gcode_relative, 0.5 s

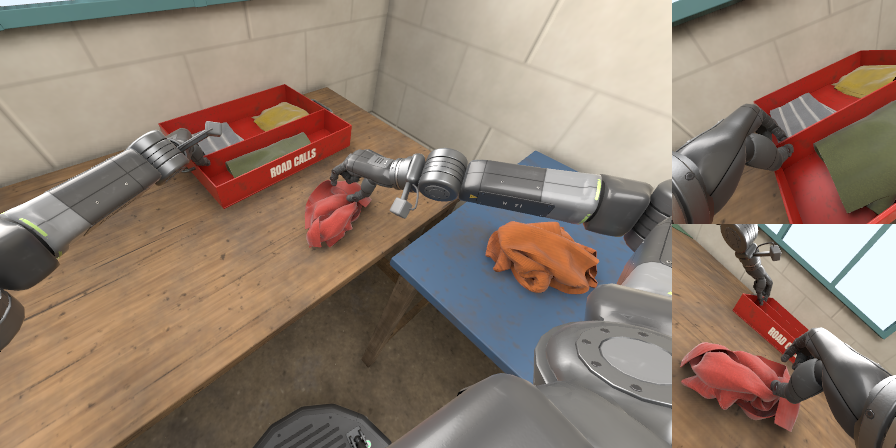R 511 -290 873, 41 23 -88, 77 43 47, 20, tips 15 22 125, 15 71 125, 7 43 74, -10 40 66, -21 39 59. L 756 -36 859, 32 -32 -89, -95 -11 -30, 0, tips 17 -42 122, 17 -54 123, 7 -45 63, -10 -42 56, -22 -41 51. Base. Head -28 44. Camera 122 -41 1299, 55 -34 -76, -47 -88 5

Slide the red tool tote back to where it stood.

T2 G91 G1 X9.3 Y3.9 Z-0.3 A0.0 B0.3 C-1.1 S0.0
